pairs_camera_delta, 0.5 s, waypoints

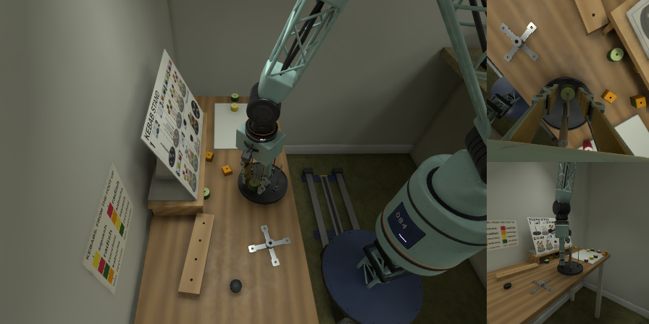R 38 68 986, -5 64 77, -76 -52 39, 53. Base. Camera 874, 5 -64 -77

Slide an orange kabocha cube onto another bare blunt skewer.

position x=-10 y=-13 z=-29 rotation rx=-0.1 ry=+0.9 rz=+1.2 | base forward=+0 left=+0 turn_left=+0.0
